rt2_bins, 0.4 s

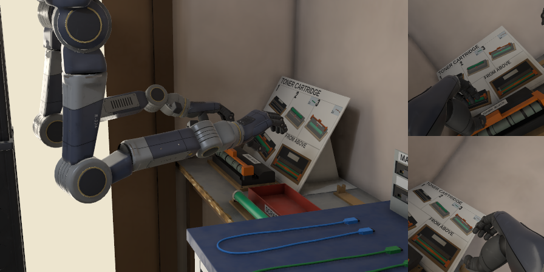R 560 -23 178, 70 33 -64, 62 18 77, 45, tips 15 16 124, 21 77 125, 4 77 125, -12 77 122, -28 80 109. L 532 223 134, 53 -9 -84, -84 0 -54, 32, tips 15 -24 124, 21 -71 125, 4 -70 125, -12 -71 122, -28 -73 109. Base. Camera -38 -1297 557, 30 92 -26, 95 -32 -1

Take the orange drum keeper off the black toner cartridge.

0 128 128 128 128 128 128 135 128 128 128 128 128 128 128 128 128 128 128 128 128 128 128 140 118 106 128 171 127 178 128 127 128 128 130 129 128 129 128 128 129 128 128 128 128 128 128 128
